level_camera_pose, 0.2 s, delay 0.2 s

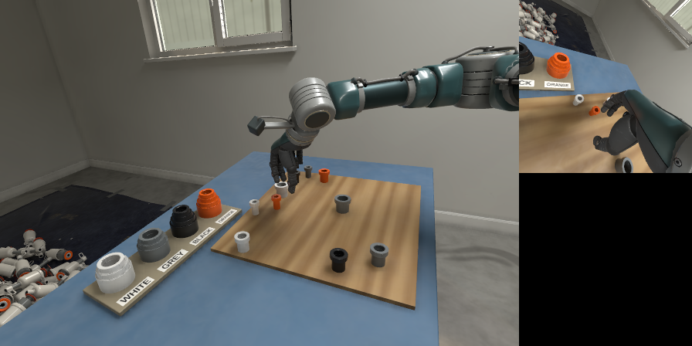R 36 299 624, 0 100 1, -33 -1 94, 48, tips 15 16 124, 24 78 126, 6 78 125, -10 40 66, -21 40 59. Base. Camera 406, -3 40 92, 100 9 0
R509575406500600501467499594048t500500500i500500500m500500500r500500500l500500500 B500500500

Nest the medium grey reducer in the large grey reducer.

R535577409500600501463500593047
